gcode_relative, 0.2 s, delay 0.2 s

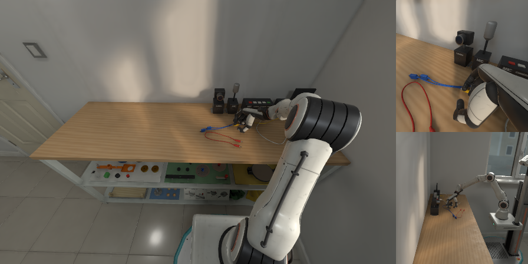R 666 -70 15, -13 49 -86, 97 24 -1, 15, tips 25 43 155, 23 97 161, 9 62 105, -15 57 94, -30 55 85. Base. Camera 22 158 614, 71 2 -71, 3 -100 0

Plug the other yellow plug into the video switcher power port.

G91 G1 X5.9 Y-4.2 Z-0.6 A0.2 B0.5 C2.0 S11.8
M100 (index) 0.3 -1.5 -0.8
